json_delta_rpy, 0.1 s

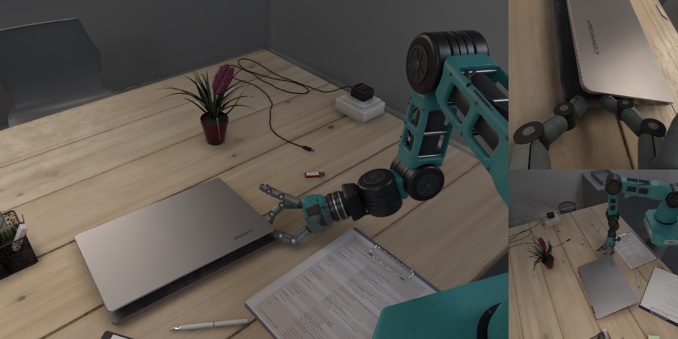R 444 218 31, 26 87 -43, 77 8 63, 10, tips 0 -13 120, 19 85 110, 0 12 122, -19 85 110. Camera -127 442 676, 74 -23 -63, -29 -96 1

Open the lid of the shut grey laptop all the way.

{"arm": {"position": {"x": 1.9, "y": 1.1, "z": -0.4}, "rotation": {"roll": 0.0, "pitch": 3.0, "yaw": 1.1}, "grip": 0.53, "thumb": {"thumb_x": 0.0, "thumb_y": -1.2, "thumb_z": 0.5}, "middle": {"middle_x": 0.0, "middle_y": 1.6, "middle_z": 0.5}}}
